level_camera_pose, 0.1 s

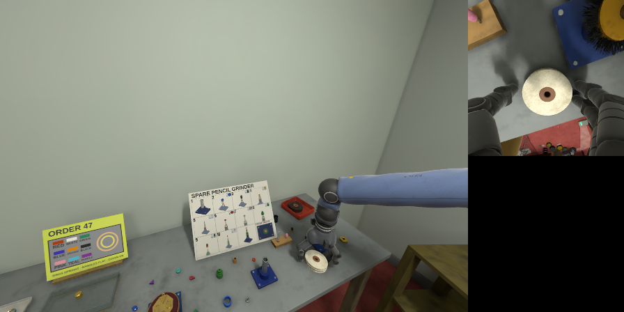R 359 676 503, 0 100 1, 100 0 -7, 105, tips 0 -65 176, 15 63 178, -15 62 178. Base. Camera 700, 0 35 94, 100 0 0
R590669376500600501600500493105t500500500i500500500m500500500 B500500500

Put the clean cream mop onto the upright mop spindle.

R591669375501599510600500491105
